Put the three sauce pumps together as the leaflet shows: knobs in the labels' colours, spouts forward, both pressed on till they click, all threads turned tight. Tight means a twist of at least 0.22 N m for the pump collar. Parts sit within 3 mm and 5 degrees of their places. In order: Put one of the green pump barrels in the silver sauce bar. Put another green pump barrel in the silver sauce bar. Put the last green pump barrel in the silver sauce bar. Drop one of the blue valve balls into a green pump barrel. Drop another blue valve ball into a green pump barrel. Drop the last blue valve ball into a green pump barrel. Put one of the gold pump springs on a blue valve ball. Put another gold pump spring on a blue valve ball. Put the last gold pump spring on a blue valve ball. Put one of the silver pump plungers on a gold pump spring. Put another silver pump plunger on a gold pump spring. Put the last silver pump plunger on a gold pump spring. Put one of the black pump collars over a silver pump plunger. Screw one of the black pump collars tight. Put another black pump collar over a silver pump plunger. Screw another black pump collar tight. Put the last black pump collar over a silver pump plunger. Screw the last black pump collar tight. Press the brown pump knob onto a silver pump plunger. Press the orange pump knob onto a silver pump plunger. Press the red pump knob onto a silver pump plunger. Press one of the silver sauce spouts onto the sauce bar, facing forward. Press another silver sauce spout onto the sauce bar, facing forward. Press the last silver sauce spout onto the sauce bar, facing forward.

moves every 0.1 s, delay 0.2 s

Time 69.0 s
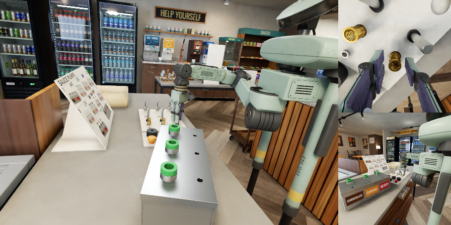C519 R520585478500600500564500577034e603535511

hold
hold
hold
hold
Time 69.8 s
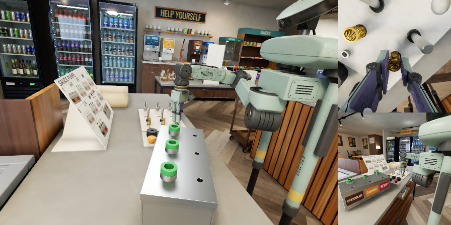C519 R520585478500600500564500577018e603535511

R500490500
R500486500
R500485500
R500488500
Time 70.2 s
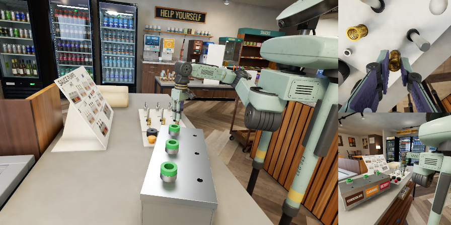C519 R520582478500600500564500577018e603534511

hold
R500499500
hold
hold
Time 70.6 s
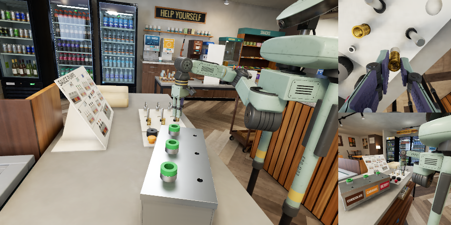C519 R520579478500600500564500577018e603532511

R500495489
R499489476e490487496
R497483462500499500500e483481494
R497480454e476479492
R497478451500498500500e473479491
